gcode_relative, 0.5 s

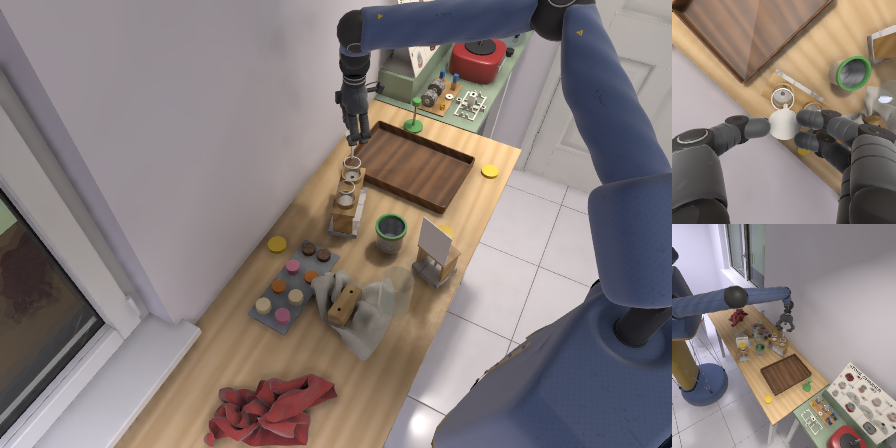R 909 -174 294, -1 1 -100, -95 32 2, 29, tips 0 -28 159, 15 23 160, -15 24 160. Base. Camera 27 481 1294, 51 -34 -79, -56 -83 0

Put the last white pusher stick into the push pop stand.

G91 G1 X2.0 Y-2.4 Z-8.7 A-0.1 B0.3 C0.3 S14.0
